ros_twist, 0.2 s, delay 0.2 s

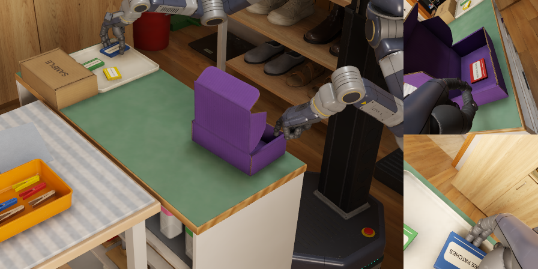R 523 -541 858, 1 0 -100, 21 -98 1, 55, tips 15 11 124, 23 80 125, 6 81 125, -10 40 65, -21 39 59. L 443 279 939, -2 3 -100, -47 88 3, 0, tips 33 -78 94, 29 -110 121, 5 -41 63, -10 -38 59, -22 -37 55. Base. Camera 1424 1235 1954, -47 -65 -59, -82 57 1

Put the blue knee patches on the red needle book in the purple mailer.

right_twist: {linear: {x: 0.001, y: -0.002, z: 0.048}, angular: {x: 0.00, y: 0.00, z: 0.00}}
right_gripper: {position: 0.038}
right_thumb: {thumb_x: -0.001, thumb_y: 0.009, thumb_z: 0.000}
right_index: {index_x: 0.002, index_y: -0.008, index_z: 0.000}
right_middle: {middle_x: 0.000, middle_y: -0.009, middle_z: 0.000}
right_ring: {ring_x: 0.000, ring_y: 0.000, ring_z: -0.011}
right_little: {little_x: -0.003, little_y: 0.000, little_z: -0.009}
left_twist: {linear: {x: 0.001, y: -0.002, z: 0.000}, angular: {x: 0.00, y: 0.00, z: 0.00}}
left_gripper: {position: 0.000}
left_thumb: {thumb_x: 0.000, thumb_y: 0.000, thumb_z: 0.000}
left_index: {index_x: 0.000, index_y: 0.000, index_z: 0.000}
left_middle: {middle_x: 0.000, middle_y: 0.000, middle_z: 0.000}
left_ring: {ring_x: 0.000, ring_y: 0.000, ring_z: 0.000}
left_little: {little_x: 0.000, little_y: 0.000, little_z: 0.000}
cmd_vel: {linear: {x: 0.000, y: 0.000}, angular: {z: 0.00}}
